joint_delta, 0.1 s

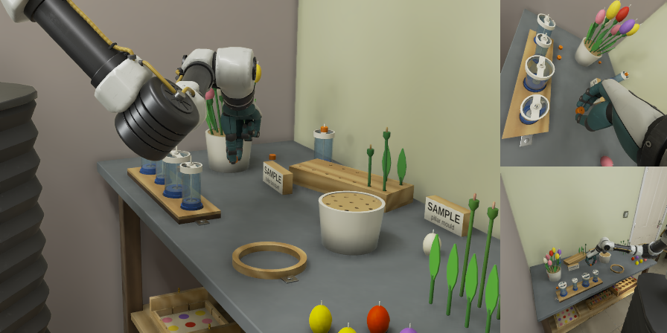R joints -5 47 111 47 -63 -1, 429 -386 120, -1 -1 -100, 96 28 -1, 11, tips 15 33 124, 24 59 126, 6 59 125, -10 43 57, -22 41 52. Torso joints 443. Base. Camera -904 -912 523, 90 33 -29, 35 -94 1

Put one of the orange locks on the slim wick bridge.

R485445598383417618489t501508498i500496499m500497499r500500500l500500500
